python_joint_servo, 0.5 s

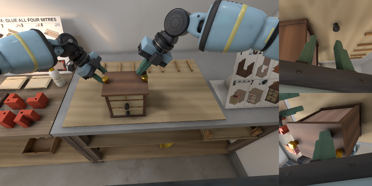R joints 124 26 -99 82 118 -59 48, 570 -26 190, 1 54 -84, 1 -84 -54, 0. L joints 117 27 -109 61 -45 60 -92, 633 130 98, -2 -57 -82, 94 -29 18, 36. Torso joints 417. Base. Head -3 50. Camera 184 -4 519, 64 -3 -77, -5 -100 0
right.servo_j([2.156, 0.459, -1.736, 1.439, 2.066, -1.024, 0.846])
right.gripper.move(0.000)
left.servo_j([2.037, 0.477, -1.904, 1.058, -0.784, 1.055, -1.613])
left.gripper.move(0.036)
torso.move(0.417)
base.move(0.000, 0.000, 0.000)
head.move(-0.052, 0.874)

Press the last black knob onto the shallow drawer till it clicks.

right.servo_j([2.147, 0.453, -1.748, 1.435, 2.056, -1.021, 0.846])
left.servo_j([1.843, 0.305, -1.775, 0.724, -0.598, 1.070, -1.519])
head.move(-0.054, 0.874)
